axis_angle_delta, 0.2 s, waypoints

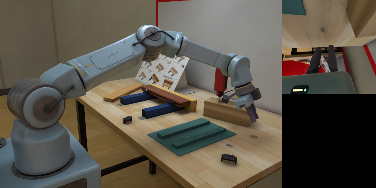R 754 -186 74, 16 -43 -89, 94 34 1, 21. Base. Camera -52 -665 431, 52 80 -31, 84 -55 0

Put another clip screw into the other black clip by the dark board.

position: 0.0 -0.1 -0.2; rotation: 0.19 -0.79 -0.58 0.1
base: 0.0 0.0 0.0
